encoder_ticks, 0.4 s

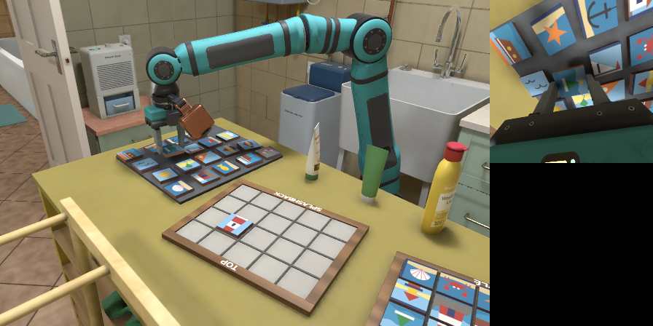R joints 29 11 89 0 80 -111, 681 -342 50, 0 0 -100, -99 14 0, 54. Camera 1180 494 507, -60 -64 -47, -73 68 1
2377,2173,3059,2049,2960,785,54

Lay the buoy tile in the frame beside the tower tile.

2318,2158,3059,2048,2971,1224,46
